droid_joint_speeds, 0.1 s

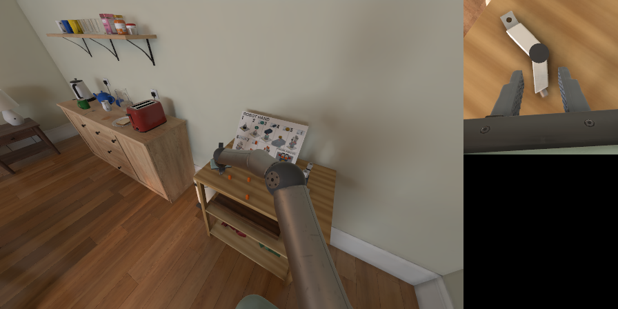R joints -35 59 31 67 -56 35 46, 548 586 847, 41 34 -85, 63 -77 0, 38. Torso joints 462. Base. Camera 7 194 1485, 67 39 -63, 51 -86 0

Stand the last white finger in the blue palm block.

[-0.05, 0.17, -0.07, -0.13, -0.03, -0.07, 0.00, 0.65, 0.000, 0.000, 0.000, 0.00]
